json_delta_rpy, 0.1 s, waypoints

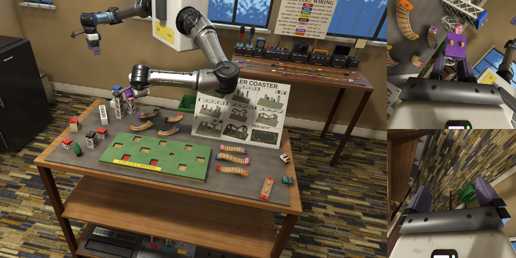R 385 -340 208, 0 0 -100, 0 -100 0, 94. L 390 287 223, -14 -69 -71, -1 -72 70, 29. Base. Camera 791 1279 782, -48 -65 -58, -83 56 6

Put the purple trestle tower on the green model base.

{"right": {"position": {"x": 0.2, "y": 0.1, "z": -0.1}, "rotation": {"roll": -0.1, "pitch": 0.0, "yaw": 0.0}}, "left": {"position": {"x": -30.0, "y": 14.8, "z": -9.9}, "rotation": {"roll": -2.1, "pitch": -7.6, "yaw": -8.2}, "grip": 0.00}}
